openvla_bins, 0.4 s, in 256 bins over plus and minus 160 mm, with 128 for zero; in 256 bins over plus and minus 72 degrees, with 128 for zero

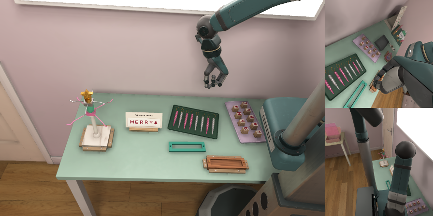R 184 -88 919, -36 77 53, 93 28 22, 0, tips 16 40 122, 18 51 122, 7 43 73. Base. Camera 872, 6 -69 -72

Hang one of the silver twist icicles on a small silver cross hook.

125 162 193 120 142 123 8 127 124 129 127 133 129 128 128 128 128 128 128
